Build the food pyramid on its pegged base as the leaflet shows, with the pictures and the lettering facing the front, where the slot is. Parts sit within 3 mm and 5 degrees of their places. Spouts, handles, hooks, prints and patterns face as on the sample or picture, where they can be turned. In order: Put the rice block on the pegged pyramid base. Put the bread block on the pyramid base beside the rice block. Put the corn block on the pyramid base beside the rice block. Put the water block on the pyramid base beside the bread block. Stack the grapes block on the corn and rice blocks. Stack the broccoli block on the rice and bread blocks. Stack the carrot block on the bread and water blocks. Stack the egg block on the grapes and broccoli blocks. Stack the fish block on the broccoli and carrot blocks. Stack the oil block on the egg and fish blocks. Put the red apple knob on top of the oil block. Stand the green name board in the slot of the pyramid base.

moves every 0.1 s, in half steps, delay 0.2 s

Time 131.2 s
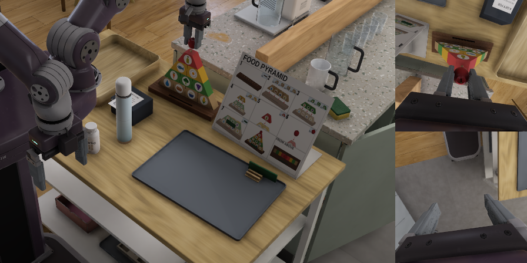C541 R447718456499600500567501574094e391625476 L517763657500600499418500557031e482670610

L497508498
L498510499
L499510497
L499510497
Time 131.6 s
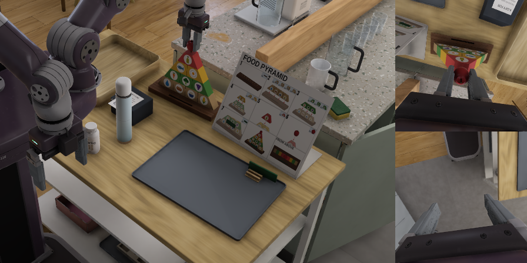C541 R447718456499600500567501574094e391625476 L516766656499600499418500557031e482671610

hold
hold
hold
L498502499500500500513
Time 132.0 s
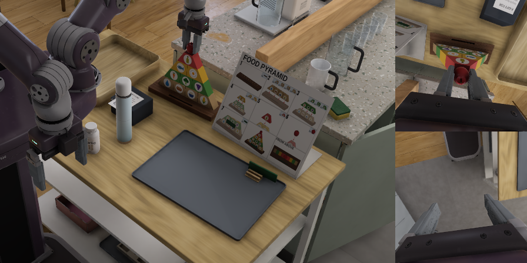C541 R447718456499600500567500574094e391625476 L516767656500600499418500557031e483672610

hold
hold
hold
hold
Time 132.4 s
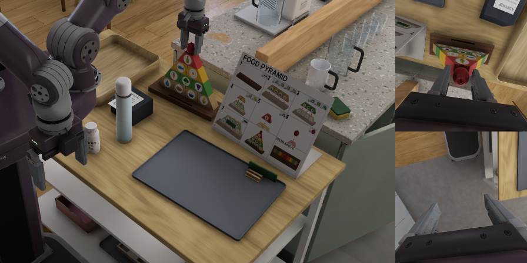C541 R447718456499600500567501574094e391625476 L516768656499600499418500557044e483672611

hold
hold
L496474491500500500497
L492454479497498501500
L482454446496488502500
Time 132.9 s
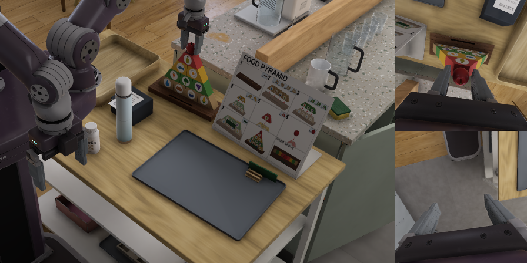C541 R447717456499600500567501574094e391625476 L516768656500600499418500557044e483672611

L472470412492476505500
L471492390489462507500
L477514382484452507500
L491530382482446506500
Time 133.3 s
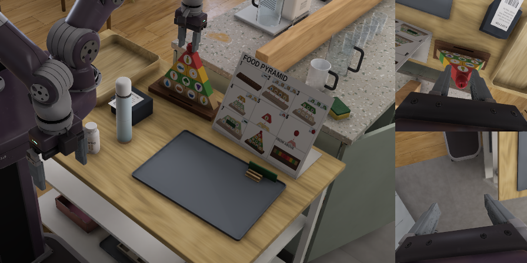C541 R447718456499600500567501574094e391625476 L512760643498600495411501545041e480658602

L504538383481446505500
L523542387480446502500
L539542392481444500500
L555544400481444500500
